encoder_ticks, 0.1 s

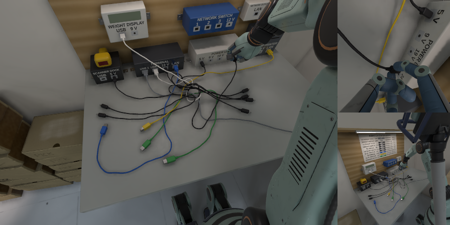R joints 27 16 96 23 34 -31, 543 -230 923, 45 -7 -89, 87 -17 45, 18, tips 0 28 102, 11 1 144, -12 1 144. Torso joints 133. Base. Head -15 56. Camera 55 192 1371, 54 -14 -83, -26 -97 0
2352,2225,3140,2309,2431,1700,18,0,28,102,11,1,144,-12,1,144,133,0,0,2048,1879,2684

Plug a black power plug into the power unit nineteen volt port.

2363,2239,3127,2411,2442,1514,4,0,28,103,-7,-1,135,6,-3,135,133,0,0,2048,1879,2684
